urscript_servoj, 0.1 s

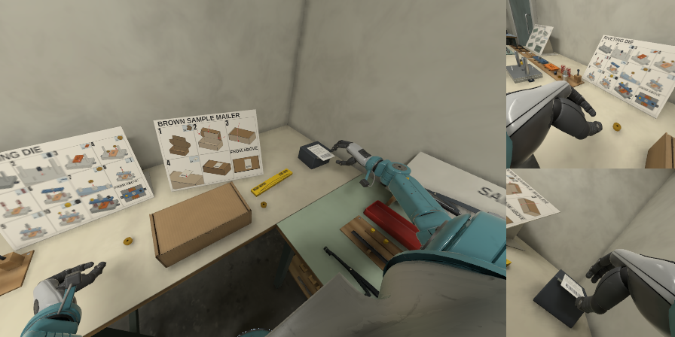R joints -4 48 32 63 -47 38 89, 461 -667 112, 73 -4 -68, 68 -4 73, 42, tips 15 18 124, 21 75 125, 4 75 125. L joints 12 41 -38 133 -18 -81 129, 470 220 110, 66 -39 -64, -50 -86 0, 6, tips 15 -32 124, 15 -62 126, 7 -43 74. Torso joints 307. Base. Head -31 42. Camera 140 -43 569, 64 -38 -67, -51 -86 0
servoj([-0.0650, 0.8334, 0.5658, 1.1050, -0.8195, 0.6581, 1.5569]) # right
rq_move(144) # right
set_thumb([0.015, 0.018, 0.124]) # right
set_index([0.021, 0.075, 0.125]) # right
set_middle([0.004, 0.075, 0.125]) # right
servoj([0.2152, 0.7127, -0.6627, 2.3267, -0.3134, -1.4188, 2.2463]) # left
rq_move(240) # left
set_thumb([0.015, -0.032, 0.124]) # left
set_index([0.015, -0.062, 0.126]) # left
set_middle([0.007, -0.043, 0.074]) # left
set_torso([0.307])
set_base([0.000, 0.000, 0.0000])
set_head([-0.5399, 0.7324])

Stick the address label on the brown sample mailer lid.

servoj([-0.0315, 0.8270, 0.5442, 1.0815, -0.8245, 0.6508, 1.5429]) # right
rq_move(153) # right
set_thumb([0.015, 0.021, 0.124]) # right
set_index([0.021, 0.072, 0.125]) # right
set_middle([0.004, 0.072, 0.125]) # right
servoj([0.2159, 0.7125, -0.6627, 2.3256, -0.3128, -1.4184, 2.2460]) # left
set_base([0.000, 0.000, -0.0001])
